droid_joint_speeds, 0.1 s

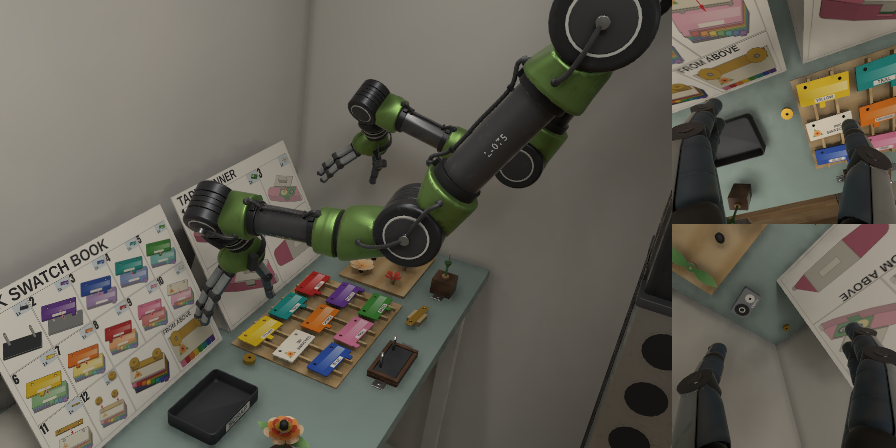R joints -2 15 89 -35 -103 -53, 618 -271 1031, 43 -4 -90, 53 82 22, 126, tips 0 -75 146, 12 74 147, -12 74 147. L joints 8 23 63 37 -103 60, 592 222 945, 8 -3 -100, -39 -92 0, 126, tips 0 75 145, 12 -74 147, -12 -74 147. Torso joints 816. Base. Camera -14 1095 1675, 38 -80 -46, -88 -47 9

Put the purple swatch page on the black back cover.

[-0.02, 0.00, 0.01, -0.01, -0.01, 0.01, 0.00, 0.000, 0.000, 0.000, 0.000, 0.000, 0.000, 0.000, 0.000, 0.000, 0.01, 0.00, -0.01, 0.00, -0.01, -0.02, 0.00, 0.000, 0.000, 0.000, 0.000, 0.000, 0.000, 0.000, 0.000, 0.000, 0.000, 0.047, -0.079, 0.05]
